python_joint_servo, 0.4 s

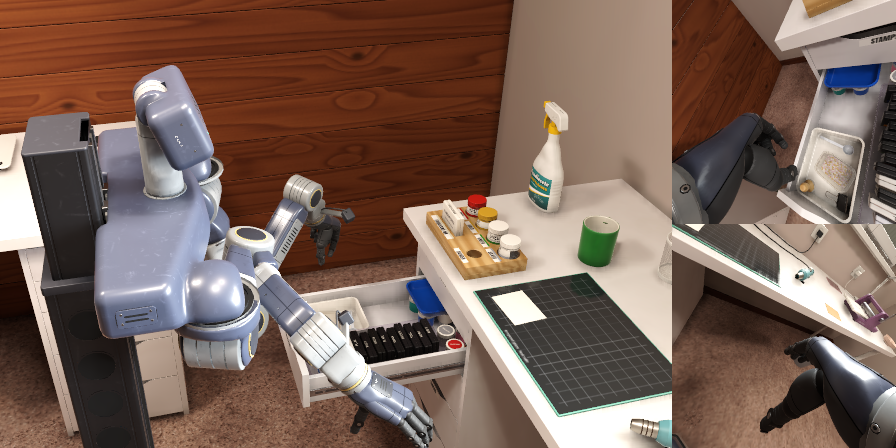R joints -70 78 101 143 -43 -70 -55, 347 -247 277, 3 1 -100, 92 -39 2, 96, tips 15 -12 123, 21 106 124, 4 106 125, -13 107 122, -28 104 102. L joints -13 18 41 118 -22 -101 8, 388 376 216, -10 -7 -99, -65 -75 12, 16, tips 15 -25 124, 16 -69 125, 6 -43 74, -10 -40 66, -21 -39 60. Torso joints 383. Base. Camera 36 -1090 1254, 21 82 -53, 97 -25 0
right.servo_j([-1.221, 1.355, 1.760, 2.490, -0.746, -1.230, -0.952])
right.gripper.move(0.096)
right.move_thumb(0.015, -0.012, 0.123)
right.move_index(0.021, 0.106, 0.124)
right.move_middle(0.004, 0.106, 0.125)
right.move_ring(-0.013, 0.107, 0.122)
right.move_little(-0.028, 0.104, 0.102)
left.servo_j([-0.220, 0.306, 0.715, 2.055, -0.392, -1.756, 0.144])
left.gripper.move(0.016)
left.move_thumb(0.015, -0.025, 0.124)
left.move_index(0.016, -0.069, 0.125)
left.move_middle(0.006, -0.043, 0.074)
left.move_ring(-0.010, -0.040, 0.066)
left.move_little(-0.021, -0.039, 0.060)
torso.move(0.383)
base.move(0.000, 0.000, 0.000)

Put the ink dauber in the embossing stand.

right.servo_j([-1.221, 1.354, 1.761, 2.488, -0.746, -1.229, -0.951])
left.servo_j([-0.209, -0.072, 0.771, 2.051, -0.063, -1.551, 0.062])
left.gripper.move(0.018)
left.move_thumb(0.015, -0.024, 0.125)
left.move_index(0.015, -0.070, 0.126)
left.move_middle(0.007, -0.043, 0.073)
